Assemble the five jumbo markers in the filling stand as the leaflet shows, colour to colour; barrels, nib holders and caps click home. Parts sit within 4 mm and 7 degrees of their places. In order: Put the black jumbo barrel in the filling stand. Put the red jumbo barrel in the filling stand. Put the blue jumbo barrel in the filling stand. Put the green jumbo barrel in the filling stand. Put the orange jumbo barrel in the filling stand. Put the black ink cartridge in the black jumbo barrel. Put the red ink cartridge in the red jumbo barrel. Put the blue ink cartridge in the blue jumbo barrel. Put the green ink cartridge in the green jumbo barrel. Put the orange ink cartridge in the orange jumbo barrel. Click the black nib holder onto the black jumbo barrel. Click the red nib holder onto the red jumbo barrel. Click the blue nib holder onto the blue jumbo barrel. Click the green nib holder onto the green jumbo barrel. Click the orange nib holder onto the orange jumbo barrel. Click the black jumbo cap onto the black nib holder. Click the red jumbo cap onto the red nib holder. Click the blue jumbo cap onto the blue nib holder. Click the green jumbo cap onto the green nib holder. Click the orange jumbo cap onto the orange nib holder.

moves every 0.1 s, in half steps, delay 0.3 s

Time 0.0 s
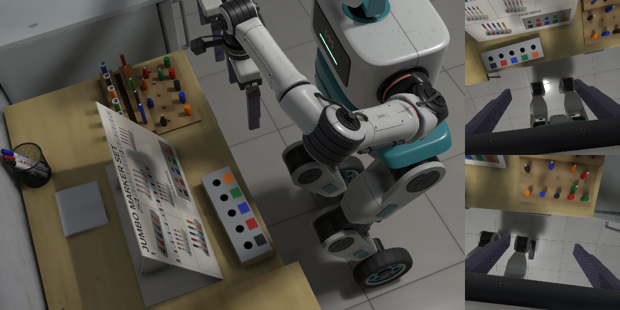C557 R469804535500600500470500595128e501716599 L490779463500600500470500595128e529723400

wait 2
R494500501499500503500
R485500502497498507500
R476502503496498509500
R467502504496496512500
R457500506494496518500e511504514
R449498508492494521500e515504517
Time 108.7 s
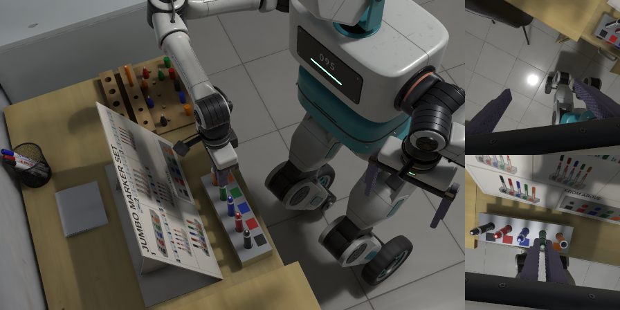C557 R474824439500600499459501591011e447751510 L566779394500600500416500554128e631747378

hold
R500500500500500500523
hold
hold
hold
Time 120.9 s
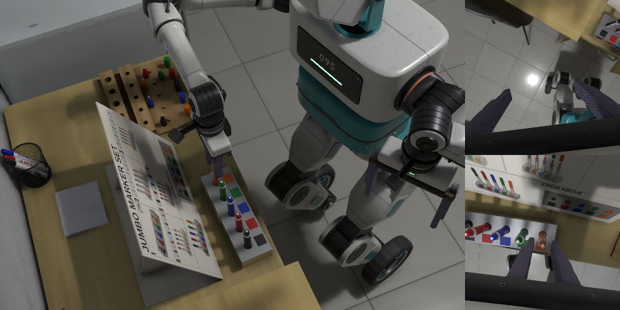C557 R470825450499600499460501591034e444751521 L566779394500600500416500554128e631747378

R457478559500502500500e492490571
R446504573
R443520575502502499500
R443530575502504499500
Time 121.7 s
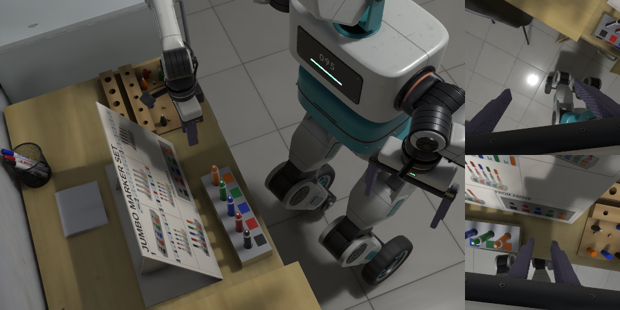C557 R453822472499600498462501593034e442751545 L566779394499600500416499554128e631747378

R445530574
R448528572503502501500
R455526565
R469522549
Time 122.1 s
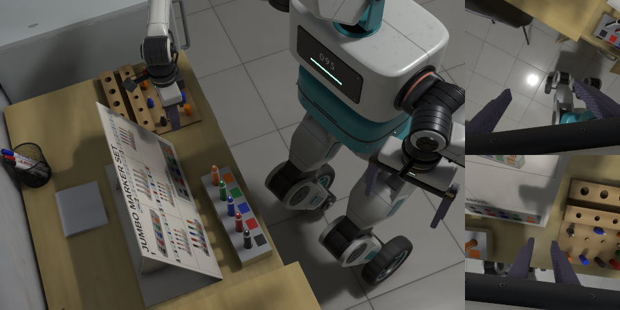C557 R439829491501600499464501593034e447757567 L566779394499600500416499554128e631747378

R483520529
R491514512
hold
hold
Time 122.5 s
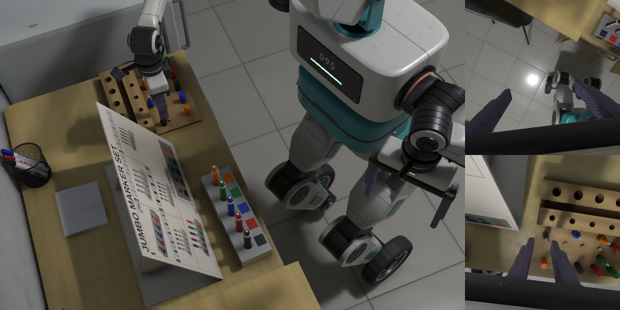C557 R432835502500600500465500594034e450760575 L566779394500600500416500554128e631747378

hold
hold
R500510500
R500522500
R500536500500502500500
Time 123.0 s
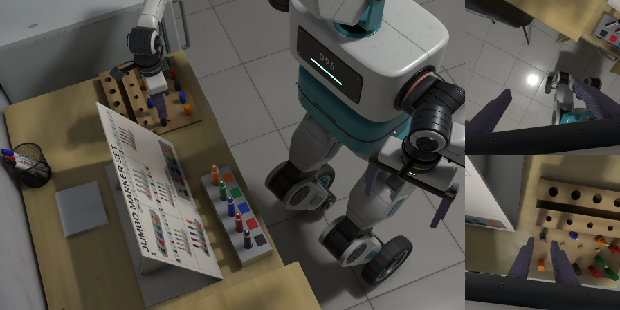C557 R431835503500600500465500594034e450760575 L566779394500600500416500554128e631747378

R502544499
R500536500
R500522500
R500512500
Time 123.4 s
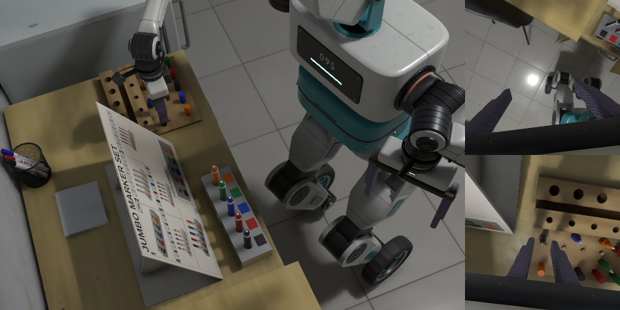C557 R432843503500600500465500594034e450762574 L566779394500600500416500554128e631747378

hold
hold
R500498500500500500466
hold
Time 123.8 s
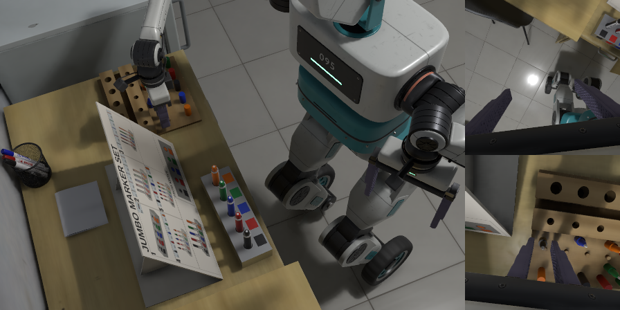C557 R432846503500600500465500594034e450763574 L566779394500600500416500554128e631747378

hold
hold
hold
hold
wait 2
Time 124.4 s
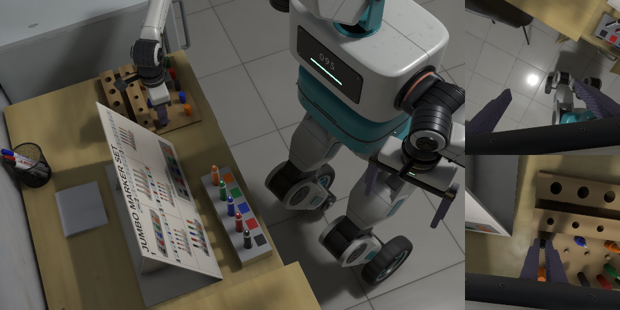C557 R432846503500600500465500594011e450763574 L566779394500600500416500554128e631747378

R500488500
R501470497
R506446482
R516430464e490474480
R526430444500498500500e482468455
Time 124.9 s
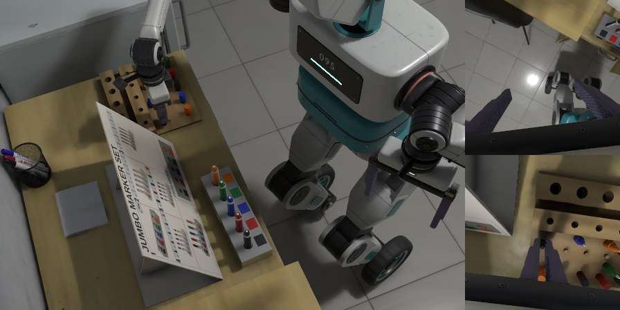C557 R432842503500600500465500594011e450763574 L566779394500600500416500554128e631747378

R538440428e477472439
R545454416e475476426
R550468410e478474415
R555478410499498498500
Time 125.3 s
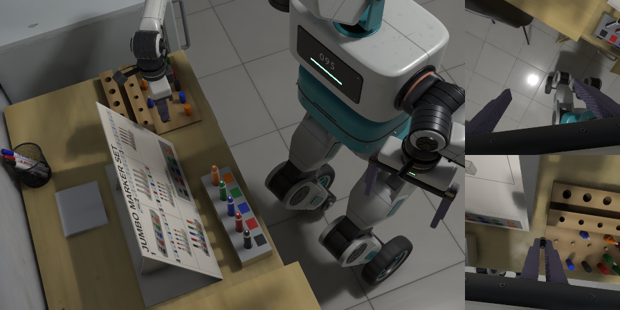C557 R436829493499600500465500594011e448758569 L566779394500600500416500554128e631747378

R557480409
R558484408
R558486408498498501500
R556486407e510482402
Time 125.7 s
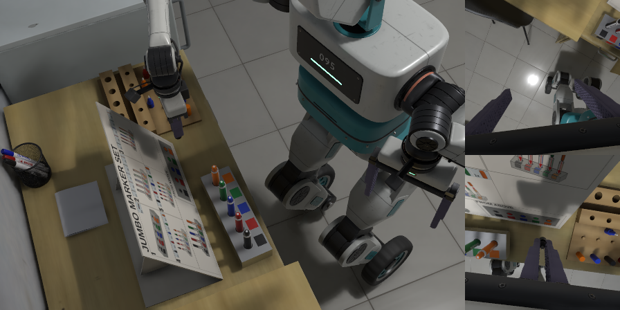C557 R447822473500600500464500593011e443753551 L566779394500600500416500554128e631747378

R556486407499498498500e517482402
R557484409499498498500
R557484409
R557486409498498501500
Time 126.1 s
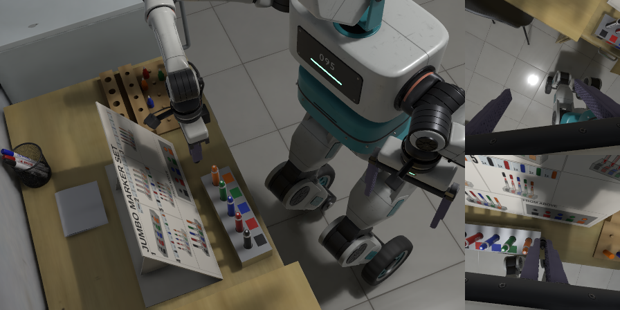C557 R460819452500600501463499593011e443749528 L566779394500600500416500554128e631747378

R557486409
R557486409497498499500
R557486409497498499500
R553488414498498501500
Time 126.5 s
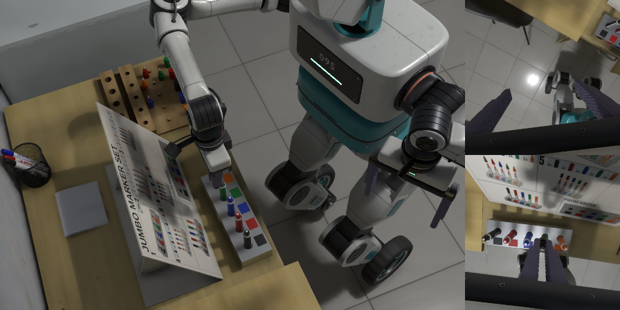C557 R474815429500600501462499592011e452747501 L566779394500600500416500554128e631747378

R547490424498498501500
R535496446
R518504468
R505504485
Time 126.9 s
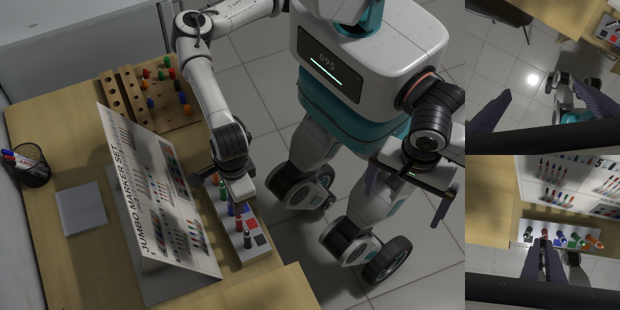C557 R485813412500600501460499592011e463747486 L566779394500600500416500554128e631747378

hold
R500500500
hold
R500502500
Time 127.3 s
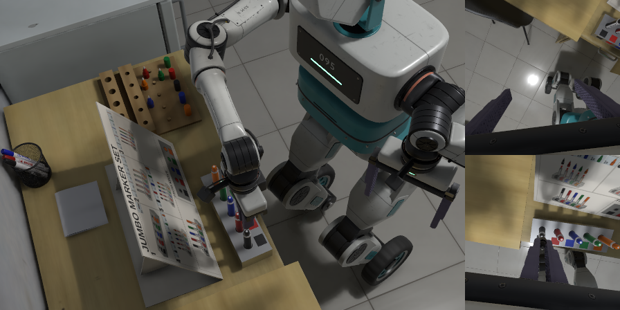C557 R489813406500600500460500592011e470748479 L566779394500600500416500554128e631747378

R500512500
R502522499
R502524499
R500520500
R500518500
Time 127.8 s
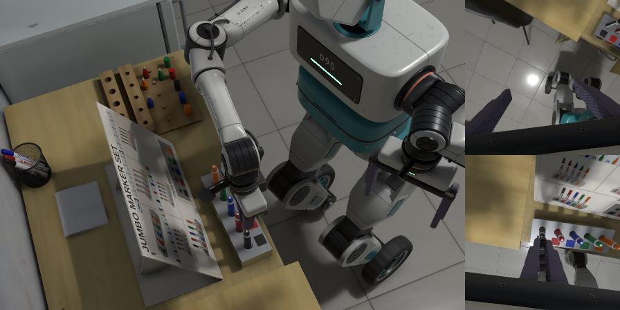C557 R489815406500600500460500592011e470748479 L566779394500600500416500554128e631747378

R500520500
R500524500
R498524501
R498522501
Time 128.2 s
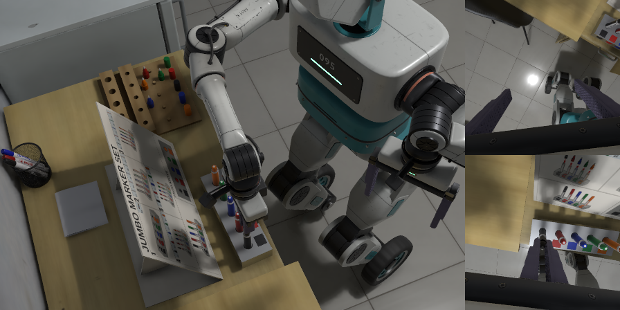C557 R489820406500600500460500592011e470751478 L566779394500600500416500554128e631747378

R498524501
R499524503
R499524503
hold
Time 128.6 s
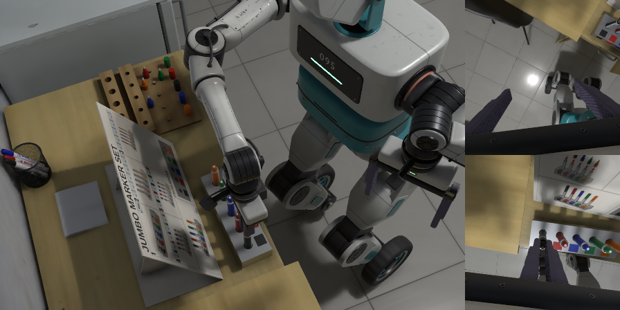C557 R489822406500600499460501592011e469753479 L567779395499600500416500554128e631747378

hold
R498514501
R500506500
R500500500
R500496500
hold
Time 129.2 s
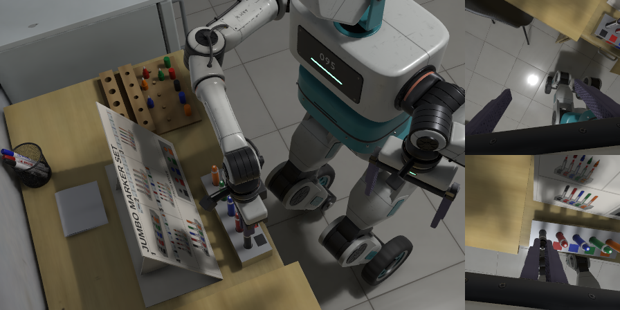C557 R489822406500600499460501592011e469753479 L566779394500600500416500554128e631747378

hold
R500500500
hold
hold
hold
R500500500500500500523
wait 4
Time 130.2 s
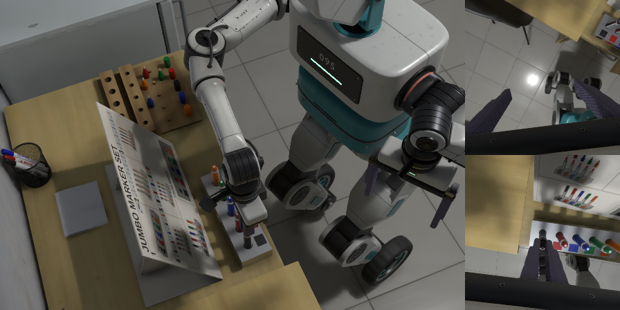C557 R489822406500600500460500592011e470753478 L566779394500600500416500554128e631747378

hold
R500494500
R500480500
R498462504
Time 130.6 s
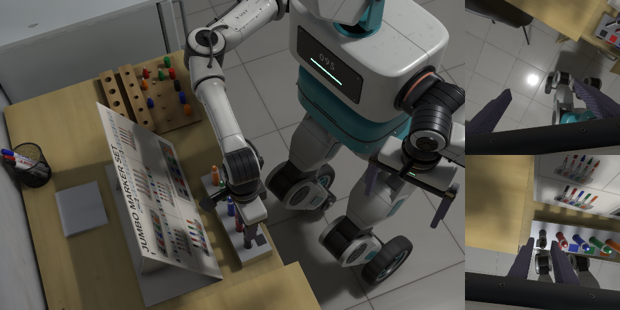C557 R489822406500600500460500592034e470753478 L566779394500600500416500554128e631747378

R494438513
R485432533
R466456563
R454484585
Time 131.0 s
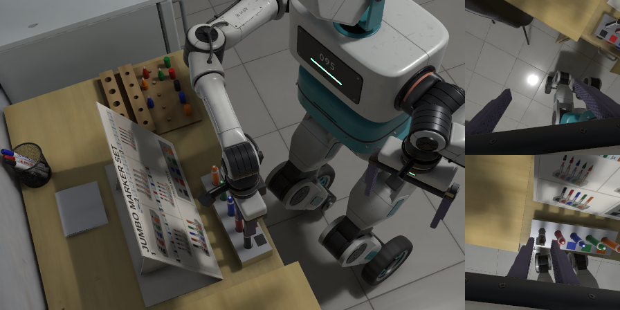C557 R488816406500600500460500592034e470750479 L566779394500600500416500554128e631747378

R450506594
R451518596502502499500
R451522596
R451522596
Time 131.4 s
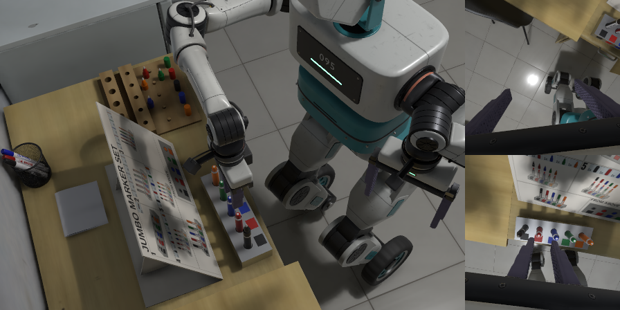C557 R479808424500600499460501592034e456745496 L566779394500600500416499554128e631747378

R449522597502502499500e463508596
R449522597
R450520594
R450522594503502501500
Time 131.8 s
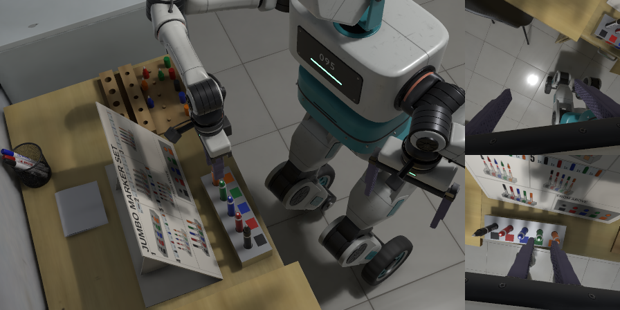C557 R468813445500600499461501592034e445747517 L566779394499600500416499554128e631747378

R450520594
R453520595
R453520595
R450520594e517514600
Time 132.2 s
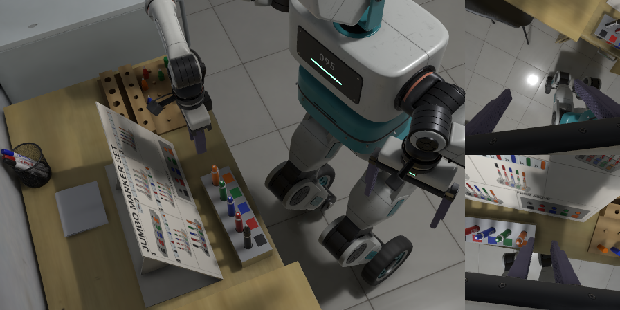C557 R457817466500600499462501593034e442751541 L566779394499600500416499554128e631747378

R450520594502502499500
R452520593
R450520594
R450520594
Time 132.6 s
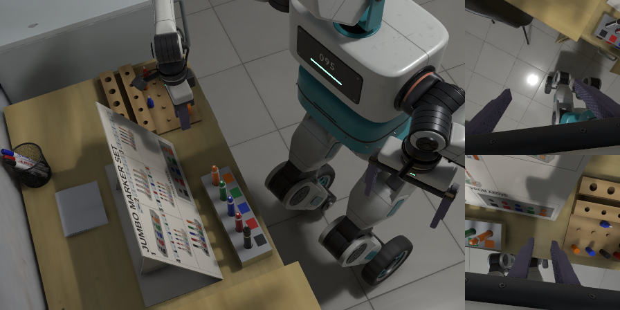C557 R448821485500600499462501593034e444754558 L566779394500600500416499554128e631747378

R450518594501502502500
R452518593
R452520593
R450520594503502501500
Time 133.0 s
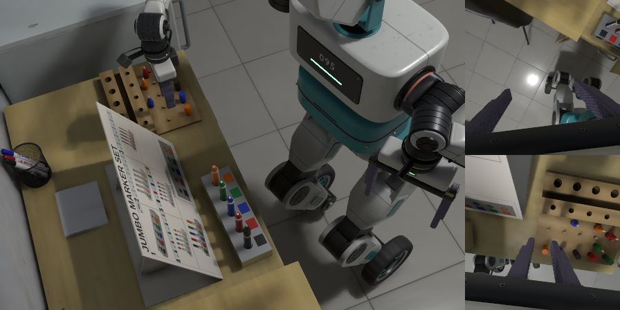C557 R436826509500600499464501593034e455761582 L566779394499600500416500554128e631747378

R450520594
R452520590500502500500
R455520584
R461518571
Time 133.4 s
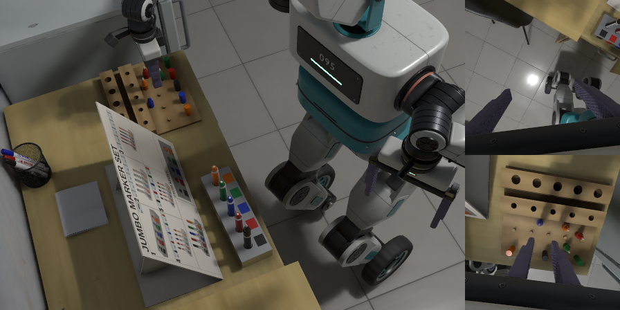C557 R426830527500600500464500593034e462764592 L566779394499600500416500554128e631747378

R474516546
R487512525
R495506510
hold
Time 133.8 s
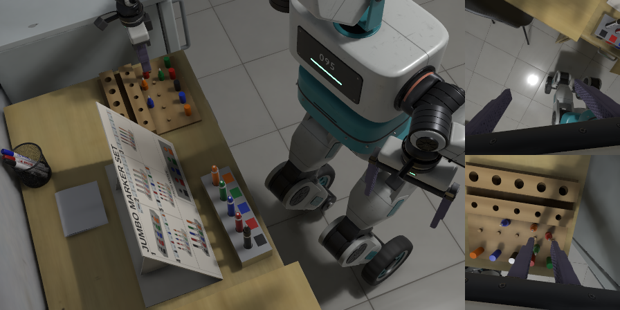C557 R417835545501600499465501594034e470765599 L566779394500600500416500554128e631747378

hold
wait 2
R499510498
R499522498
R500534500
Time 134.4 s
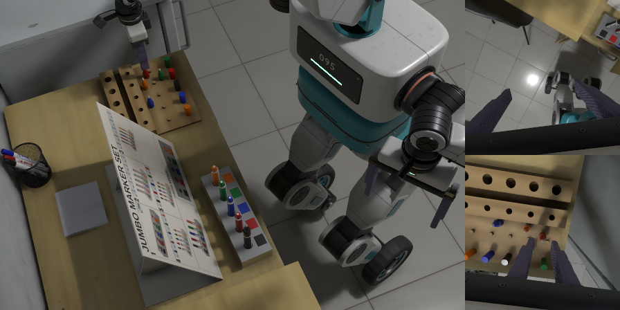C557 R416835547500600499465501594034e470765599 L566779394500600500416500554128e631747378

R500542500501500502500
R499536498
R500524500500500500500
R500512500
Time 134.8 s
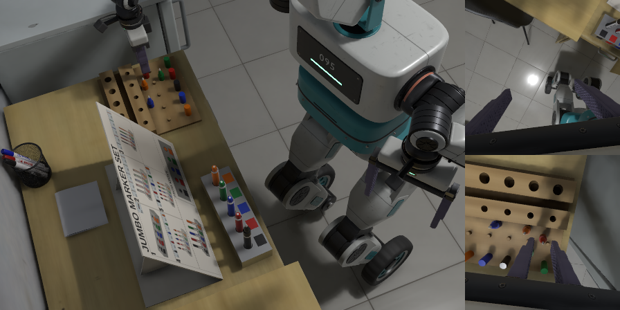C557 R416841547500600500465500594034e470765598 L566779394500600500416500554128e631747378

hold
hold
R500498500500500500466
hold
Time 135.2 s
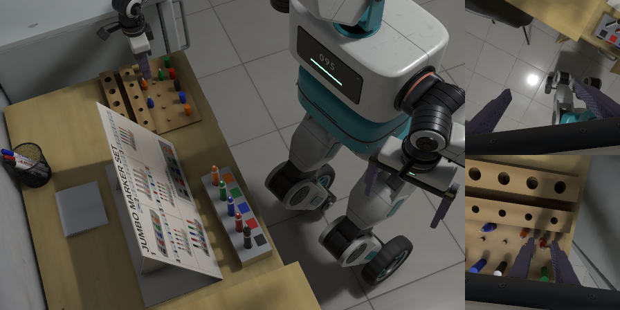C557 R416846546500600500465500594034e469766598 L566779394500600500416500554128e631747378

hold
hold
hold
hold
hold
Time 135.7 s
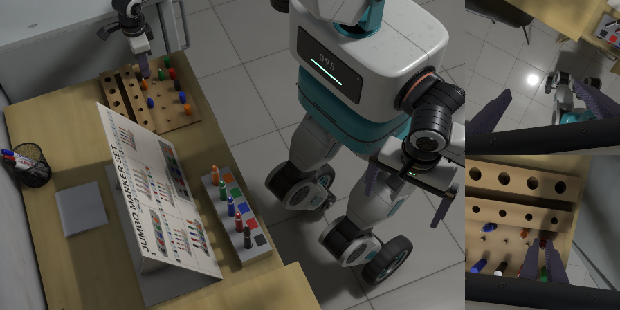C557 R416846546500600500465500594011e469766598 L566779394500600500416500554128e631747378

hold
R500488500
R502470499
R508448486
R514432470
R529436447
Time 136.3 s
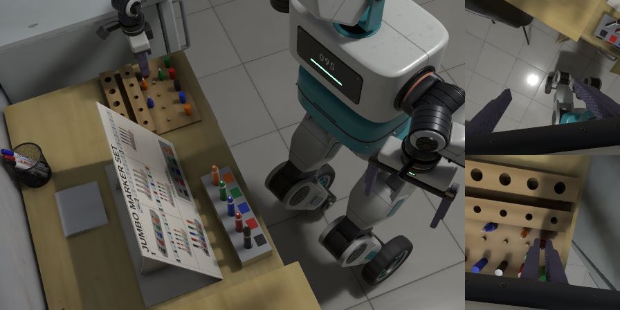C557 R416844546500600500465500594011e469765598 L566779394500600500416500554128e631747378

R543452424
R548468410500498500500
R548478407e459484460 Le500502500
R550482406499498498500
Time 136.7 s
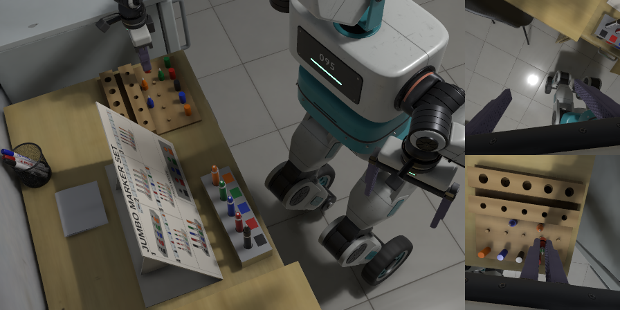C557 R421830537499600500465500594011e468765597 L566779394500600500416500554128e631747378

R550480406
R551484407
R550482406499498498500
R550482406
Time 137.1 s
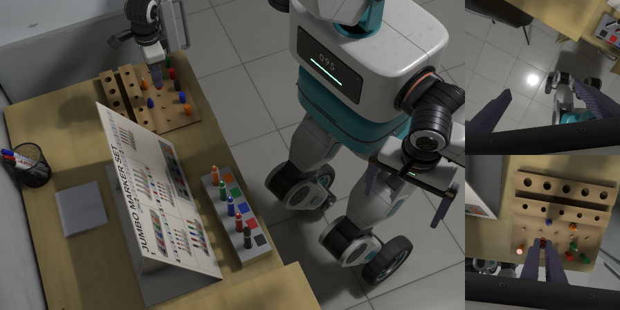C557 R433824514499600501464499593011e457761585 L566779394500600500416500554128e631747377

R550482406
R548482407
R550482406e474474408
R550484406498498501500e481472404
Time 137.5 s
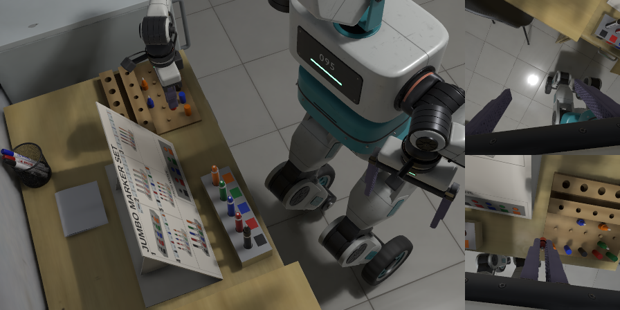C557 R443821495500600501463499593011e449757572 L566779394500600500416500554128e631747377

R548482407e488476404
R548482407e496478402
R550482406499498498500
R550482406
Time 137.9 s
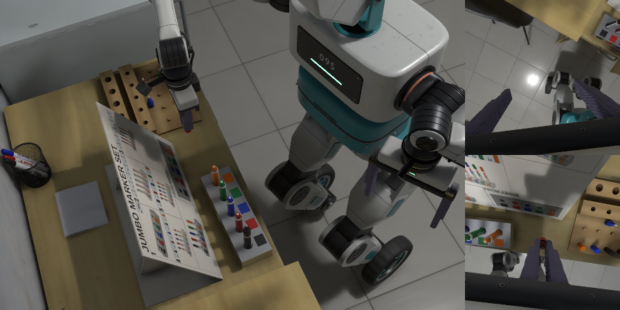C557 R455816472499600501462499593011e442751545 L566779394500600500416500554128e631747377

R551482407
R549482409497498499500
R548482407
R550482406498498501500
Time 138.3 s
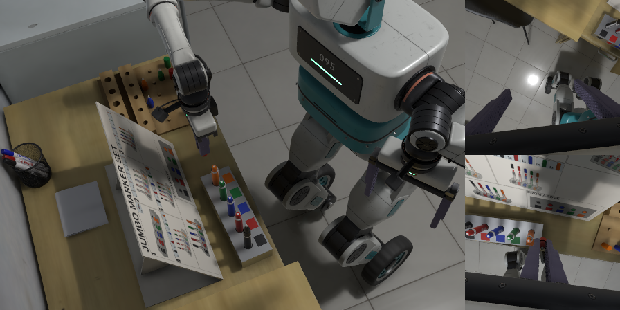C557 R466812451500600501462499592011e444747522 L566779394500600500416500554128e631747377

R548482407
R545484413e551486419
R540488424
R528496443
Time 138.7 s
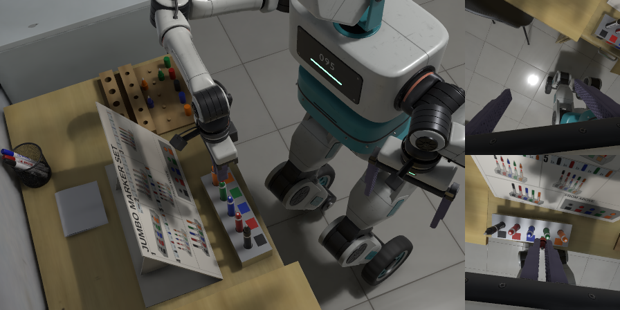C557 R477808430500600501460499592011e453745500 L566779394500600500416500554128e631747377

R517502466
R505502485
hold
hold
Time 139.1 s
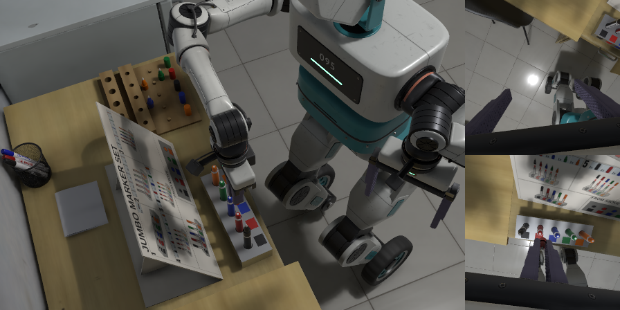C557 R484807417500600501460499592011e462744488 L566779394500600500416500554128e631747377

hold
R498514501
R498528501
R498538501
R498542501
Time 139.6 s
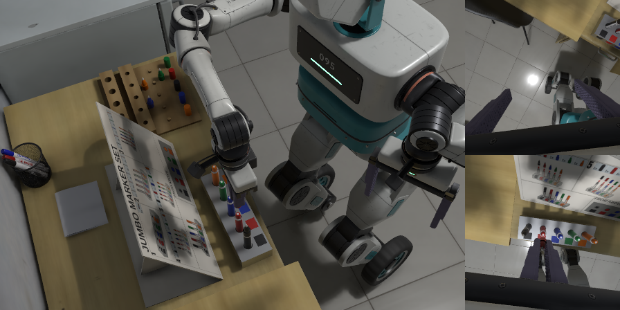C557 R484807416500600500460500592011e462745488 L566779394500600500416500554128e631747377

R498534501
R500524500
R500520500
R500522500
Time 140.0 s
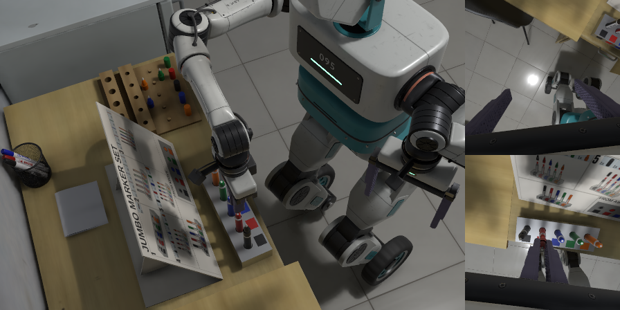C557 R484816416500600500460500592011e461749488 L566779394500600500416500554128e631747377

R500522500
R500524500
R501524502
R499528503
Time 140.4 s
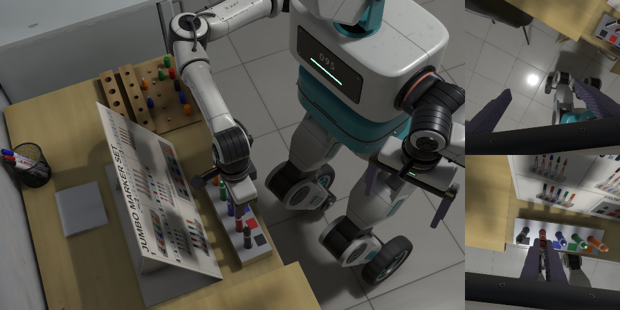C557 R484821416500600500460500592011e460751488 L566779394500600500416500554128e631747377

R498530504502498499500
hold
hold
R498516501
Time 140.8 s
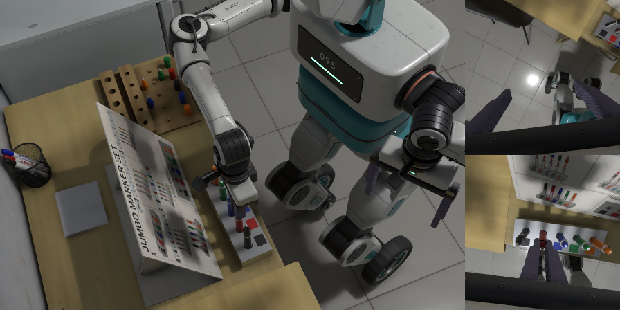C557 R484822416500600499460501592011e460752488 L567779395499600500416500554128e631747377

R500508500
R500502500
R500498500
R500496500
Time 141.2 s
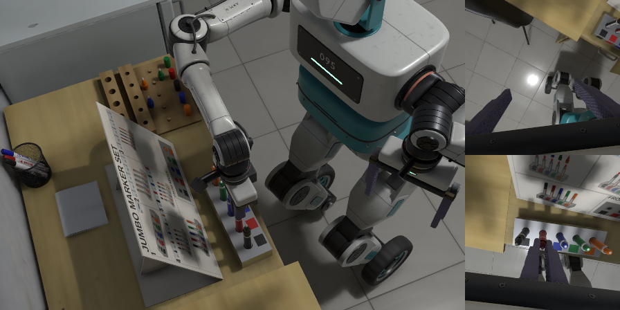C557 R484822416500600500460500592011e460752488 L566779394500600500416500554128e631747377

hold
hold
R500500500
hold
hold
hold
R500500500500500500523
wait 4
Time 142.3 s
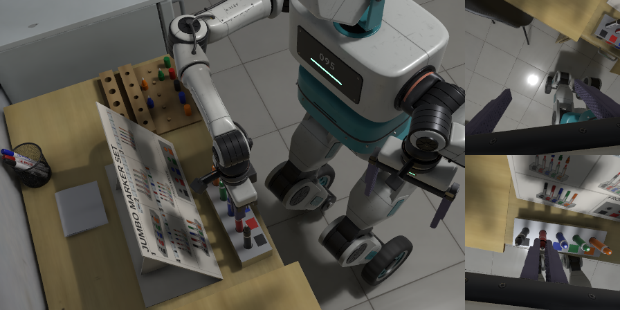C557 R484822416500600500460500592011e460752488 L566779394500600500416500554128e631747377

hold
R500494500
R500482500
R498462504
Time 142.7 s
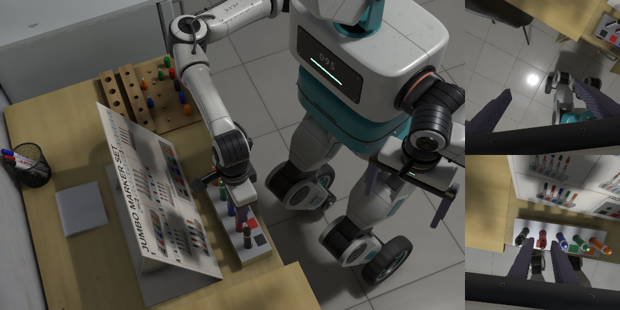C557 R484822416500600500460500592034e460752488 L566779394500600500416500554128e631747377

R492438514
R481434530
R466460559500502500500
R452490582
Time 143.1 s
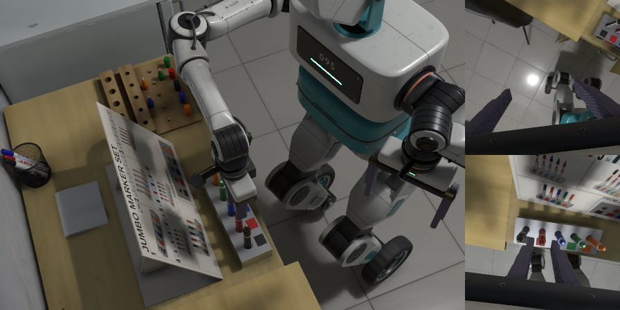C557 R483814418500600500460500592034e460748489 L566779394500600500416500554128e631747377

R445510590
R445522590
R447526589502502499500
R447526589
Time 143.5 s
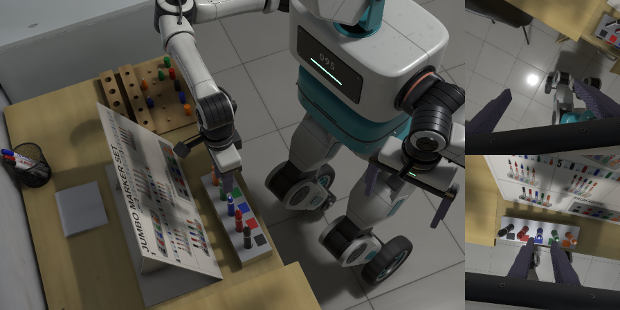C557 R473809434500600499461501592034e450746506 L566779394499600500416499554128e631747377

R445526590503502501500e478510594
R445526590
R447524589
R447526589502502499500
